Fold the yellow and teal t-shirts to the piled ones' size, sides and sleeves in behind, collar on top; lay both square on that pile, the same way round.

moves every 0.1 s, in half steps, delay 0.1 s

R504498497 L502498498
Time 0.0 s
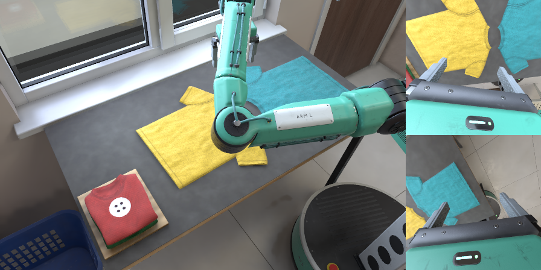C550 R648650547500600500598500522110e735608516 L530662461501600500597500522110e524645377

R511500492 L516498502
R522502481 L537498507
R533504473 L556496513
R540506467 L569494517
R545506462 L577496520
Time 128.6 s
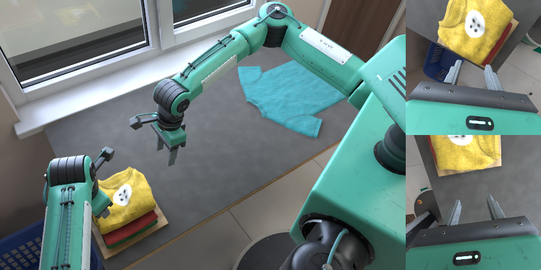C550 R479691391485598490445500584055e556625458 L441690350497598518575514436051e462640248

L531524508499518510500
L532522510499518510500
L534522510499518508500
L532524510497518508500
L532524510497518510500
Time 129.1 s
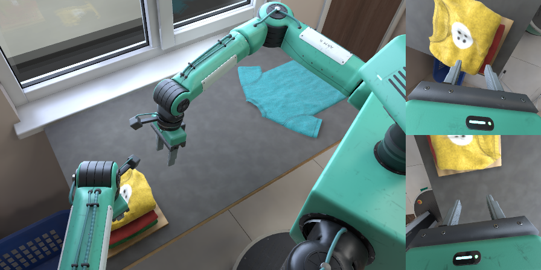C550 R479691391485598490445500584055e556625458 L449697352492598518562519424051e462642249

L532522510497516508500
L521524505499510504500
L508528503
L504530501
L504528501
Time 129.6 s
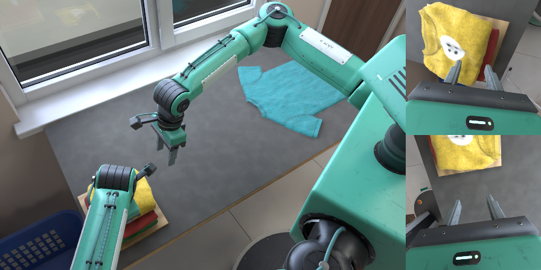C550 R479691391485598490445500584055e556625458 L454704354489598518554521418051e461645251

L504528501e497504508
L504526501
L502520502500500502500
L502516500
L502514500
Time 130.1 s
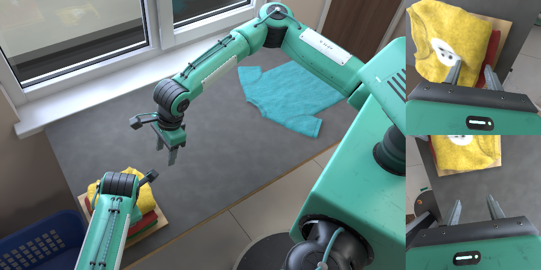C550 R478691391485598490445500584055e556625458 L454712354489598518553521418051e461647251

L502512500
L502512502
L502512502
L502508500
hold
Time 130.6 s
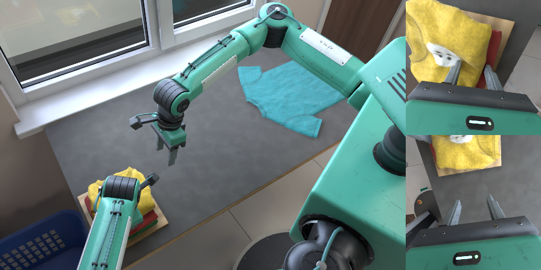C550 R478691391485598490445500584055e556625458 L454715355489598518553521418051e461648252

hold
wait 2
L501498504502500502494
L499496506504500503488
L499496506506500503500
L499498504507500505490
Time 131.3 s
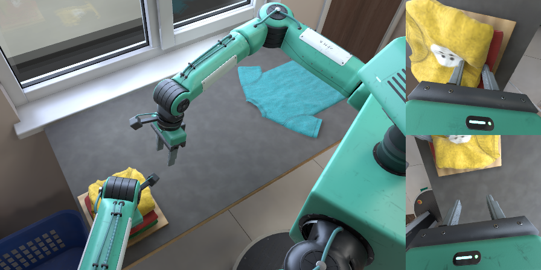C550 R478691391485598490445500584055e556625458 L454716355488597520553523419039e461648252

L499498506507500505490
L499498506509500507497
L499498506511500509500
L497498506513500508492
L497496506515500510500
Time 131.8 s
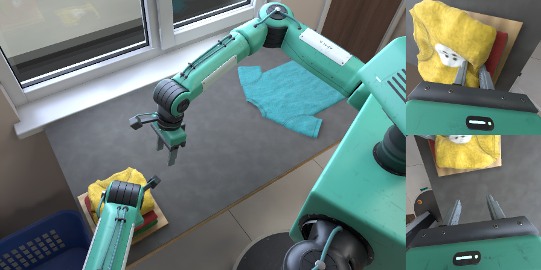C550 R478691391485598490445500584055e556625458 L453715357483595527552532421026e462649249

L499496506520500512495
L499498506524500515500
L497498504524500517494
L499496504516500512494
L501496504
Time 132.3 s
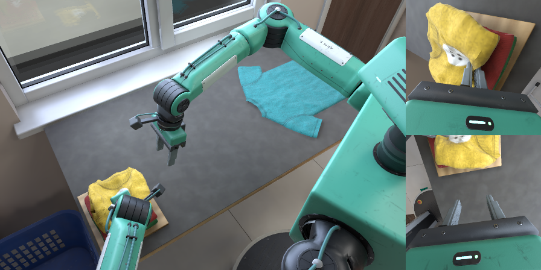C550 R479691391485598490445500584055e556625458 L452715358472585544547552429006e466651242

L501496504502500500500
hold
hold
hold
L506498497503500504500
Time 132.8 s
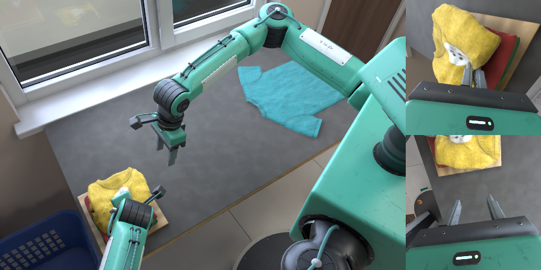C550 R478691391485598490445500584055e556625458 L451715359471583547546555430006e466652241

L507498493507500505500
L507498491507500505500
L507498491507500505500
L507496493507500505500
L507496493509500505500
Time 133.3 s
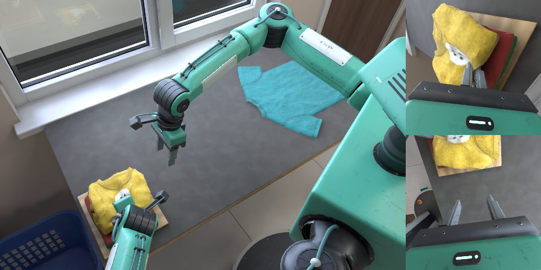C550 R479691391485598490445500584055e556625458 L452715357467580550544560433006e468652238

L507498493509500505500
L507498491507500505500
L505498491507500505500
L507498491509500505500
L507496491509500505500
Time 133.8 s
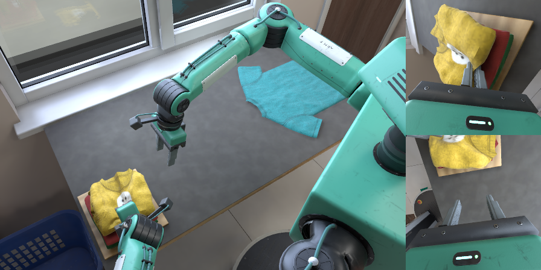C550 R479691391485598490445500584055e556625458 L453715355464575556541567438006e471652233

L507496493507500505500
L505498495
hold
hold
hold
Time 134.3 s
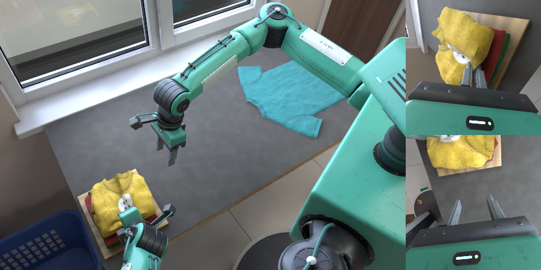C550 R478691391485598490445500584055e556625458 L454714353462571559539571441006e474653230

hold
hold
L500498500
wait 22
L500496502500500500519
L501494504
L501494506
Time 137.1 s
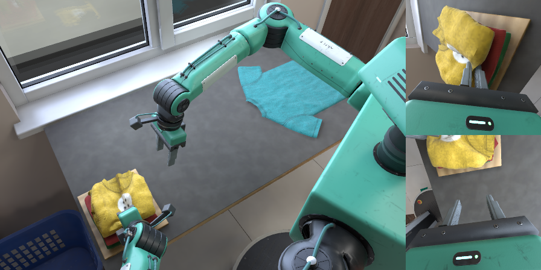C550 R479691391485598490445500584055e556625458 L454714353462571559539571441018e474652230

L501494504
L499492504
hold
L505496495
L512496484
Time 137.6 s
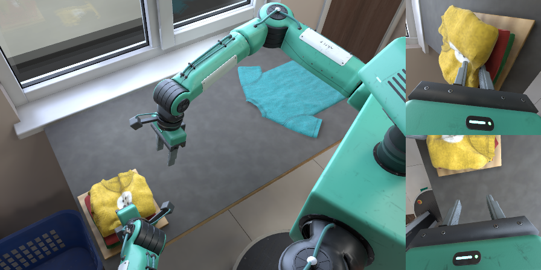C550 R478691391485598490445500584055e556625458 L453713354462571559539571441025e473652231

L516496480
L516498480
L516498482
L516498480
L516498480
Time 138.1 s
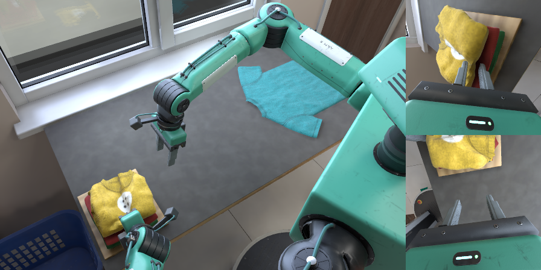C550 R479691391485598490445500584055e556625458 L456713350462571559539571441025e476651227

L516498480
L516498480
L514496482
L508484487495498495500
L503468492493496491500
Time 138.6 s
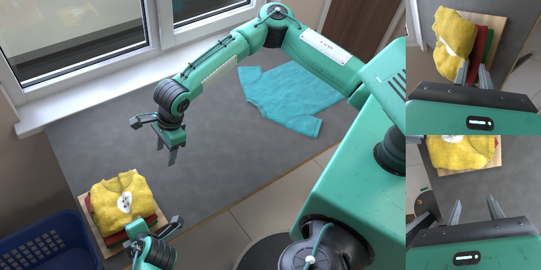C550 R479691391485598490445500584055e556625458 L460713344462571559539571441025e481649222

L499460496491494489500
L499460496490494487500e491484509
L501460496490494487500
L499460496490492487500
L494466501490488483500
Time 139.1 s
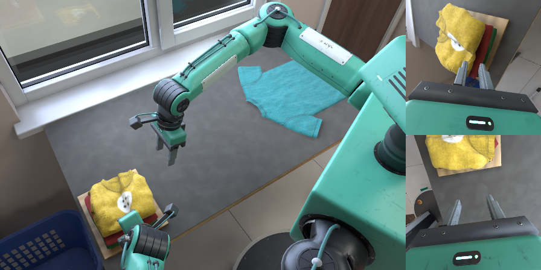C550 R478691391485598490445500584055e556625458 L460704343467579552549561438025e480646222

L489468509491484481500
L485472512491482481500
L485472512491480481500
L485472512491478481500
L485470512492478483500
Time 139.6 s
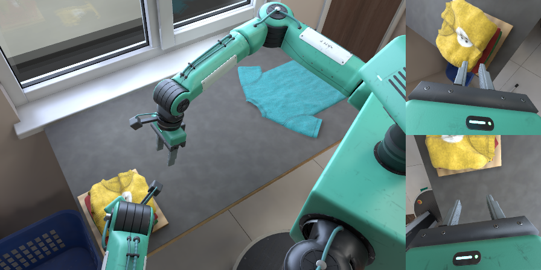C550 R478691391485598490445500584055e556625458 L456696344475588540567546442025e474645229

L485472512490480483500
L483472512490480483500
L485472512490478485500
L485472512488478485500
L485470512488478485500
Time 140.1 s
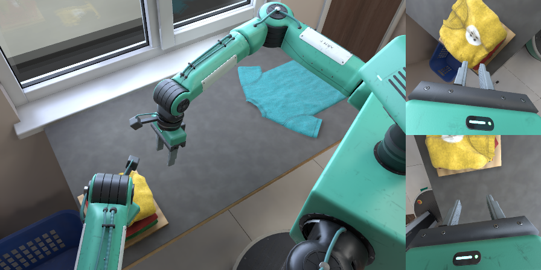C550 R478691391485598490445500584055e556625458 L451689347483594528584529454025e467643239

L485472512488478485500
L485472510488476487500
L485472510488476487500
L485472512488478487500
L487474512489480489500
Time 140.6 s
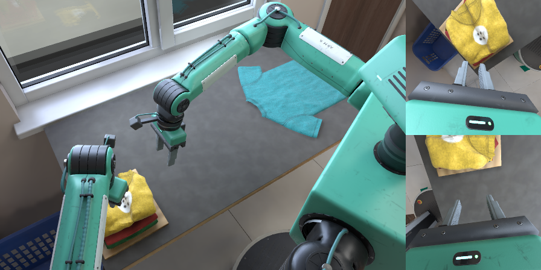C550 R478691391485598490445500584055e556625458 L447682350491599514595513471025e461640250

L493482507491486495500
hold
hold
hold
R491502493500500500520 L497510506502514500540
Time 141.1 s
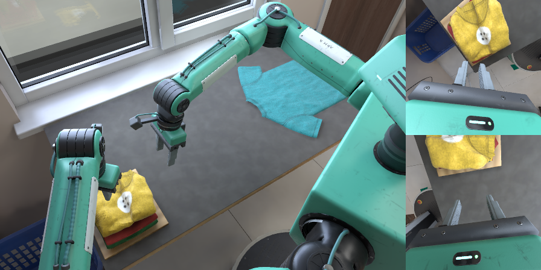C550 R479691391485598490445500584055e556625458 L445678352495600508598507480025e459638256

R478506487 L490522513504526499540e498508502
R473508481 L486526516506530499540e498510502
R473508481498500502500 L488524516506530499525e497512508
R474506483 L490524515506530497500e497510508
R474506485 L488524516506530497500e496512513
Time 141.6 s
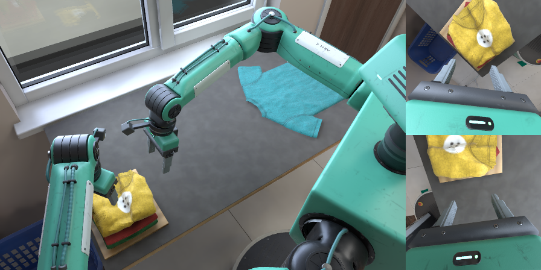C550 R473693388485598490445500584075e552627453 L442684354498599512592507461075e459640256

R476506483500500502500 L488522516506530497500
R475508481 L488524516503530496500
R474508483498500502500 L488524516503530494500
R474508483498500502500 L488524516503530494500
R474506483 L490524515501530494500
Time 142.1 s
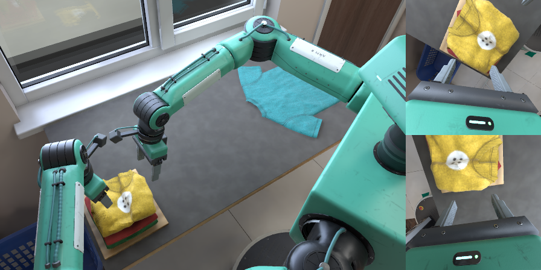C550 R465695383484598489445500584075e546630447 L438691359507599515577505437075e458644260

R473506481500500502500 L490522515499530494500
R474508483 L488524514499530494500
R476508485498500502500e482506472 L490524513499528494500
R487516490e487510481 L493526509500516498500
R497524496 L500528502500506500500
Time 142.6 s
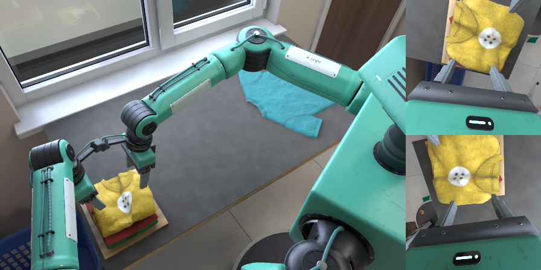C550 R458698378483598488445500584075e542632439 L434698362517598512557500418075e456647267

R504528499 L502530500
R504530499 L502528500
R502530500 L502530500
R502530500 L502530500e499504506
R504530499 L502528500e499504506
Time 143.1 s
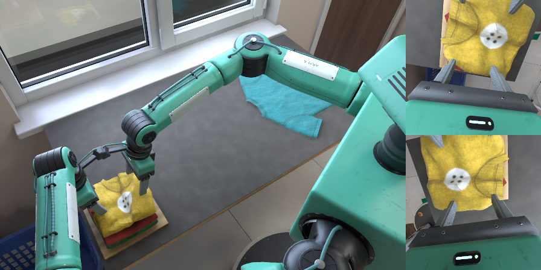C550 R457706378483598488445500584075e541637439 L433706363518598512555500416075e456651268

R504528501 L502526500
R498516502500498500500 L502516498500496500500
R494504501500494500500 L500504498500494500500
R494498501500492502500 L499498496500492502500
R494498501500494502500 L499500494500492502500
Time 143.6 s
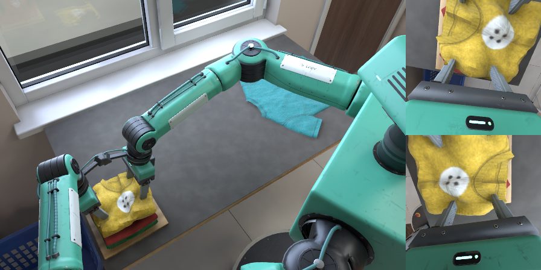C550 R456712378483598488443500582075e540641438 L433712363518598512557500418075e456652268

R494498503500494500500 L497498494500494500500
R494498501500492500500 L497498496500494500500
R494498503500492500500 L497498496500492500500
R494498501500494500500 L499498496500492500500
R494500501500494502500 L499498496500494500500
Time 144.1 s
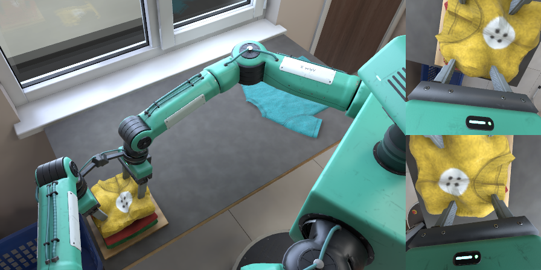C550 R454712378484598487438500578075e539642437 L432712361517598514562500422075e456652266

R494500501500494502500 L497498496500494500500
R494498503500492500500 L497498496500494500500
R496498501500492500500 L497500496500494500500
R498502500 L500502498
R500506500 L502504500
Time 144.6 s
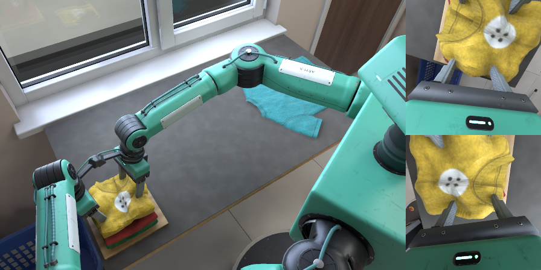C550 R452712378485598486433500574075e539643435 L431712360516598515567500425075e457652265

R502508502 L502506500
R502506500 L502506500
R502506500e497502494 L502506500
R502506500e497502494 L504506499
R502504502e497500494 L502504500
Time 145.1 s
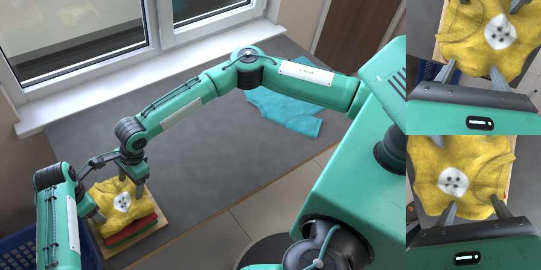C550 R452714378485598485433500574075e538644435 L431714360516598515567500426075e457653265

Re497504496 L502500502
Le499502506
hold
L502494500500498502500
hold
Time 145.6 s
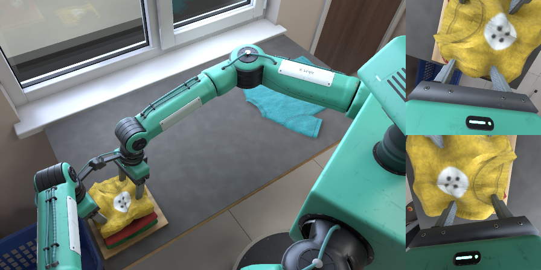C550 R451714379485598486433500574075e538643434 L431715360516598515567500426075e457653265

hold
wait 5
R502502500 L502502500
R502504500 L502504500
R502504500 L502504502
R502504500 L502504502
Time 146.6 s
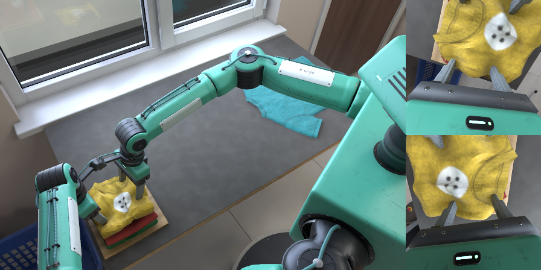C550 R452715378485598486433500574075e538644434 L431716360515598515568500426075e457653265

R502504500 L502504500
R502504502 L502504500
hold
hold
R502500500
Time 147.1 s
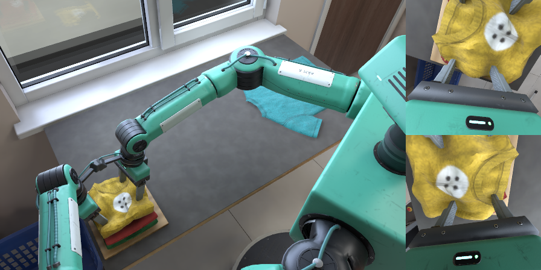C550 R452716378485598486433500574075e538644434 L431717360515598515568500426075e457654265

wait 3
R504480501 L502478500
R504458501 L502458500
R502448500 L504448501
R502448500 L504446501
R502448500 L502446500
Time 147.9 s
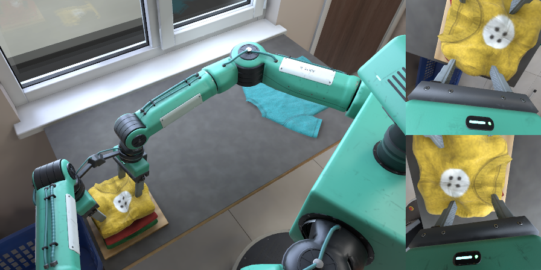C550 R452709378485598486433500574075e539641435 L431710360515598515568501426075e457652265

R504450499500502500475 L502450500500498500476e497482506
R510460501499516496500 L504460497498486498500e498482502
R516470502497530494500 L505470495494474497500e498482502
R520478499497536494500 L505474493492468497500e499490504
R520476499497538494500 L505474495492466497500e500492500
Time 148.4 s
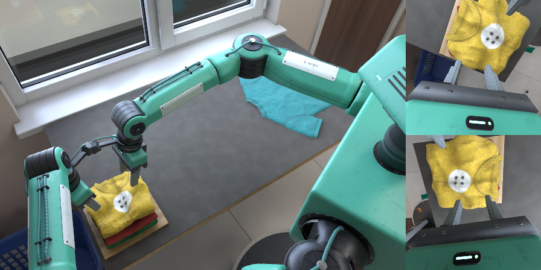C550 R453699379485598487442502581050e539635436 L431699359515598514575498433051e456646264

R520476499497538494500 L507474493494466497500
R522478501495538493500 L507474493494468497500
R520476501495538493500 L505474495492468499500
R520478501497538494500e504478501 L505476495492466499500
R522478499497536494500e504472499 L505476495494466499500
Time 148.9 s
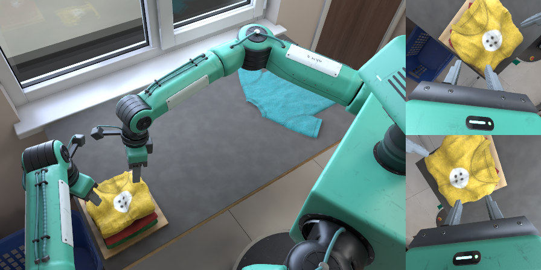C550 R458693379487598488474508596050e541630439 L432692358513598512591492460051e457644263

R522476499497536494500e504478501 L505474493494466499500
R520478499497538494500 L507474493494466499500
R520478501497538494500 L507474495494466499500
R520478501497538494500 L505476495494468499500
R520476499497538494500 L505474495494468499500
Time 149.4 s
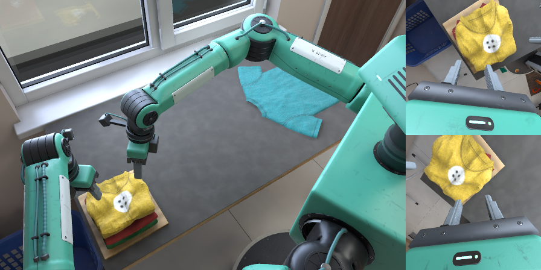C550 R463687379488599491509510599050e543623440 L433686356511599510599490491051e457641262

R520476499497538494500 L507474493494466499500
R522478499499538494500e506478499 L507474493494466499500e502484502
R522478501499538494500e508474499 L505476493494466499500
R520478501497538496500 L505474493494466501500
R520478501497536496500 L505474493496466501500
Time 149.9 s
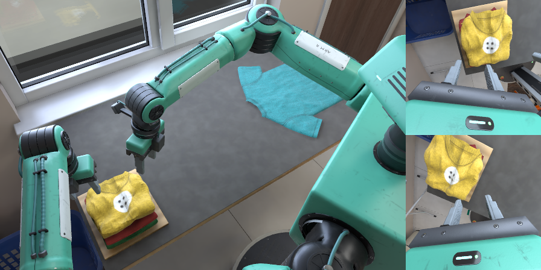C550 R468682379490599493544511589050e546617441 L434680354509599507597489523051e457638262

R520476499497536496500 L505474495496466501500
R520476499499538494500 L507474495496466501500
R522478499499538494500 L507476495496470501500
R522478499499538496500e508476497 L503484496496482501500
R518478500497536496500e508476497 L504494497498494500500
